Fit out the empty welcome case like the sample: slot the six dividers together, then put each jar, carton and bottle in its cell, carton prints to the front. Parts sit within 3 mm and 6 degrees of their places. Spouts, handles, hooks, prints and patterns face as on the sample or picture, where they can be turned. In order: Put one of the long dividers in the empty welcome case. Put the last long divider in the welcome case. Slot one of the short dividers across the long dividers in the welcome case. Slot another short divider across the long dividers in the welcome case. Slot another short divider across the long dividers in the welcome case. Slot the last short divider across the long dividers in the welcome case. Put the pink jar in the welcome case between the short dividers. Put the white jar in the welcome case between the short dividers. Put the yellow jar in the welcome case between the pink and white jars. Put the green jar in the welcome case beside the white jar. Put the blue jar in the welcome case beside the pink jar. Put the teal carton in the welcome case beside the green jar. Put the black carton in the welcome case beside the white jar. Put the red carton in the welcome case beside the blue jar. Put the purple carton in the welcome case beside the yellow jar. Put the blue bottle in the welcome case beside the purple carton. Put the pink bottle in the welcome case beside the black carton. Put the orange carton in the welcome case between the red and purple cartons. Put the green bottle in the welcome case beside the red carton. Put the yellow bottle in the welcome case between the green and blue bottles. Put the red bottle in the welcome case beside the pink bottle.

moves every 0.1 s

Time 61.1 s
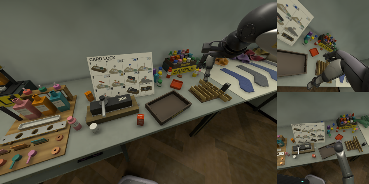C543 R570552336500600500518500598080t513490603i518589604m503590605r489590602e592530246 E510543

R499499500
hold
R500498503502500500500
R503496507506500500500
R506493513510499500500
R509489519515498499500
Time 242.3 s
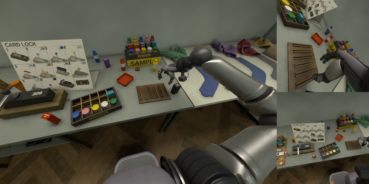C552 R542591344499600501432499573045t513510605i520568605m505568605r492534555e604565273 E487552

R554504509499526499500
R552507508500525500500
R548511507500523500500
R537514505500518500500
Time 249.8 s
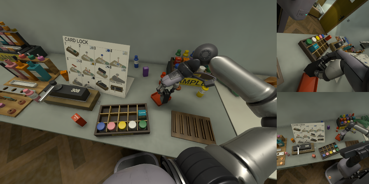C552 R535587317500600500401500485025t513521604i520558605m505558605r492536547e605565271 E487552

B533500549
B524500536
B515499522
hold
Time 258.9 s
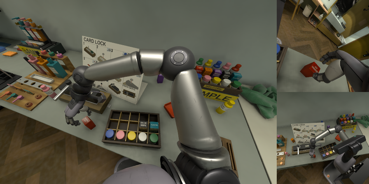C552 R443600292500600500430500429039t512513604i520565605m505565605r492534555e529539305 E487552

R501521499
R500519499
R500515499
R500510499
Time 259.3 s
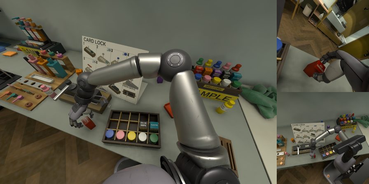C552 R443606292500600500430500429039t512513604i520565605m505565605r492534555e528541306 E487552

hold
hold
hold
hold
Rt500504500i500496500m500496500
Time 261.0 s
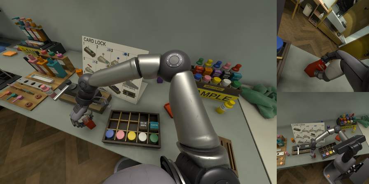C552 R443607292500600500430500429025t513520604i520557605m506557605r492534553e528542306 E487552

R513473498500492500500r500500498
R523470498500485500500r500500498
R532472497500479500500
R537475498500475500500r500500498e523504504
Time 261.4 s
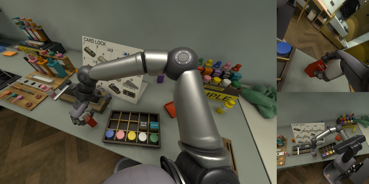C552 R449598292500600501439500421025t513520604i520557605m506557605r492534550e533540306 E487552

R539479497500474500500
R540482498500473499500
R540485497500473499500r500501499
R539488497500473499500
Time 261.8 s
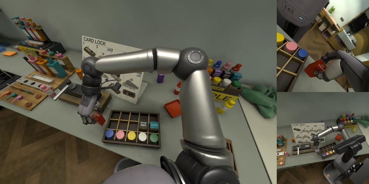C552 R460592291500600501461500408025t513520604i520557605m506557605r492534549e540540307 E487552

R537494497500475500500
R533501498500478500500r500501499
R523508498500485499500
R513511499
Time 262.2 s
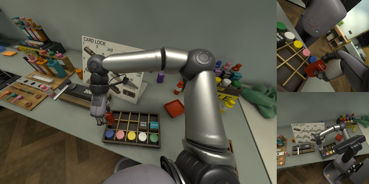C552 R472591290499600501488501401025t513520604i520557605m506557605r492535547e545542307 E487552

R505509499
R501506499
hold
hold
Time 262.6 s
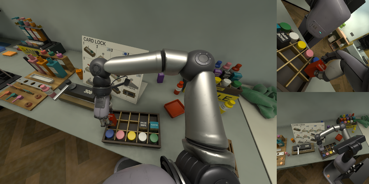C552 R473594290500600501491501400025t513520604i520557605m506557605r492536547e545543308 E487552

hold
hold
R500508499500498500500
R500517499
R500525499500498500500
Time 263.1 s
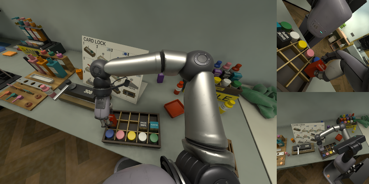C552 R473596290500600501492501400025t513520604i520557605m506557605r492536547e545543308 E487552

R499527499
R499523499500499500500
R499516499
R499510499
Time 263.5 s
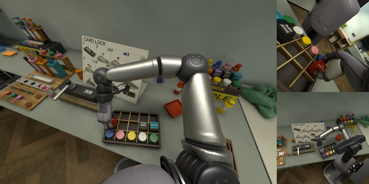C552 R473603290500600500493500400025t513520604i520557605m506557605r492536547e544546310 E487552

hold
R500503499
hold
R500501499
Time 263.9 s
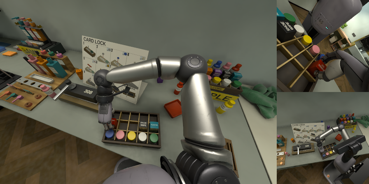C552 R473605290500600500493500400025t513520604i520557605m506557605r492536547e544547310 E487552

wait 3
Rt500506499m500497499
Rt500502500i500499500m500499500
Rt500499500i500501500m500501500
Rt500498500i500502500m500502500
Rt500497500i500504500m500503500
Rt500496500i500505500m500504500
Rt500497500m500505500r500499502
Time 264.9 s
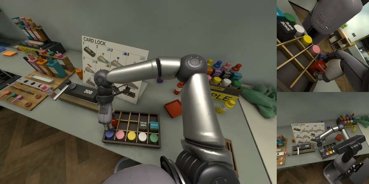C552 R473605290500600500493501400032t513516604i520561605m506560605r492536547e544547310 E487552

Ri500503500m500504500r500499504
Rr500499505
Rr500499505
R500498499r500499504
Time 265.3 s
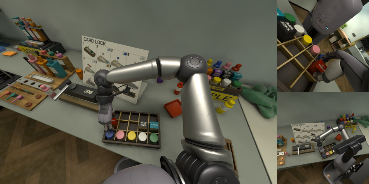C552 R473605290500600500493500400037t513514604i520564605m506564605r492534552e544547310 E487552

R500490499
R503481500500502500500
R513475501500508500500r500500501
R526474501500515500500e540491491
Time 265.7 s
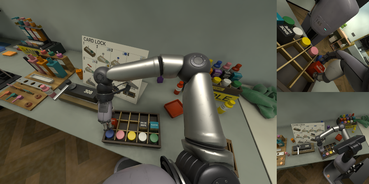C552 R474602290500600501492501400037t513514604i520564605m506564605r492533555e546545309 E487552

R537478502500521500500
R543483502500524500500
R545487502500526500500
R545490502500526500500
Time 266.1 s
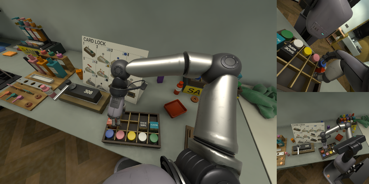C552 R487595291500600501467501405037t513514604i520564605m506564605r492533555e564543304 E487552

R543492504499527500500
R540493507499527500500
R536494511499527500500
R532495513500526499500
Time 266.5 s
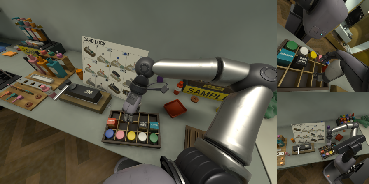C552 R500593293500600500441500419037t513514604i520564605m506564605r492533555e582546294 E487552

R529496516500526499500
R526497518500526500500
R524497521500527500500
R523498522500527500500
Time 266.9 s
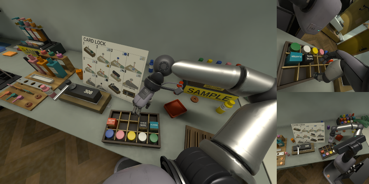C552 R509592299500600500421500439037t513514604i520564605m506564605r492533555e593551286 E487552

R521498524500527500500
R519498525500526500500
R517498527500526500500
R516498528500526499500
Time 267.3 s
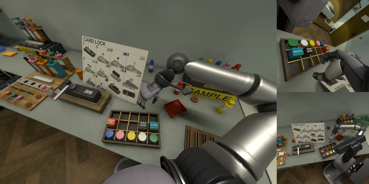C552 R515591307500600500407500464037t513514604i520564605m506564605r492533555e599555280 E487552

R515499529500527499500
R514499530500527499500
R513499531500527500500
R512499532501527500500
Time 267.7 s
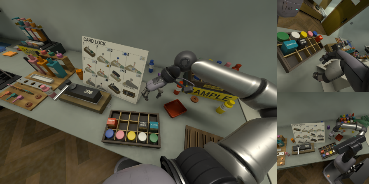C552 R520591316500600499400500493037t513514604i520564605m506564605r492533555e601558277 E487552

R512499532501527500500
R511499532501526500500
R512499532500526500500
R512499532500526500500
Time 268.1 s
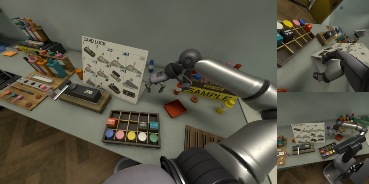C552 R524591326500600500402500521037t513514604i520564605m506564605r492533555e602559276 E487552

R512500532500527500500e500503501
R511500531501527500500
R511500532501527500500
R511499532501527500500
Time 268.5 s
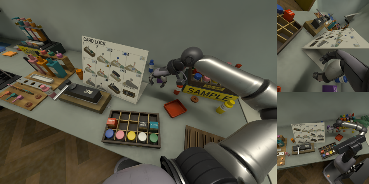C552 R528591336500600499413500548037t513514604i520564605m506564605r492533555e602559276 E487552

R511499532500527500500
R511499532500527500500
R512500532500526499500
R512500532501526499500
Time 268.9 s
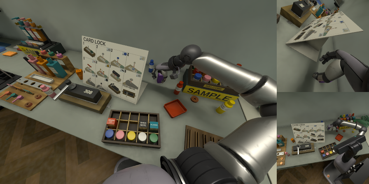C552 R532591346500600499430500572037t513514604i520564605m506564605r492533555e600556278 E487552

R512500532501526500500
R511500531501527500500
R511500532501527500500
R511502532501527500500
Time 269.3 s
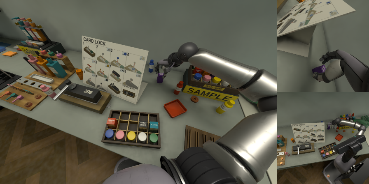C552 R536591356500600499453500588037t513514604i520564605m506564605r492533555e597552281 E487552

R511503532500527500500
R512505531500526500500e485490515
R511507529500525499500e485492515
R510510526501522499500
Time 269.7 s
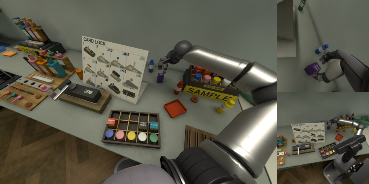C552 R540593366500600499480501598037t513514604i520564605m506564605r492533555e592549285 E487552

R506512519501516499500
R503513511501510500500
R501510505
hold
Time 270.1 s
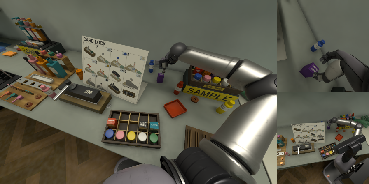C552 R541597371500600500494500600037t513514604i520564605m506564605r492533555e590548288 E487552

R500502500
hold
hold
R500507499t500499500i500501500m500501500
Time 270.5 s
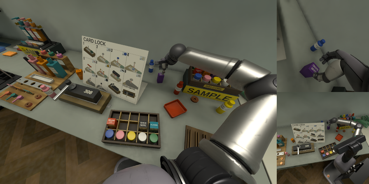C552 R542598372500600500495500600037t513514604i520564605m506564605r492533555e589548288 E487552

R500515499
R500521499
R499522500
R499519499
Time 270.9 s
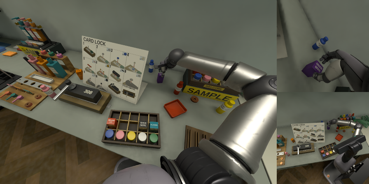C552 R542604372500600500495500600039t513514604i520565605m506565605r492533555e590550289 E487552

R499515499
R499509499
hold
hold
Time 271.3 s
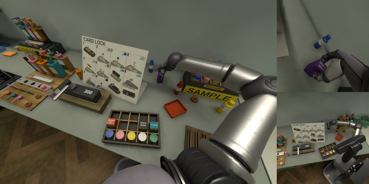C552 R542607371500600500495500600039t513513604i520565605m506565605r492533555e590550289 E487552

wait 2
Rt500505500i499495500m500495500
hold
Rt500505500m500495500
Rt500504500i500496500m500495500
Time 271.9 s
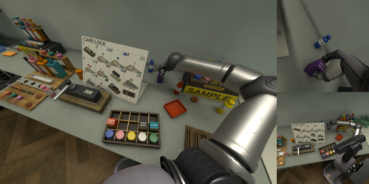C552 R542607371500600500495500600030t513518604i520560605m506560605r492533555e590551290 E487552

Rt500504500i500496500m500495500
Rt500504500i500496500m500495500
Rt500501500i500501500m499499500
Rt500506499i500499500m499498499r500500499
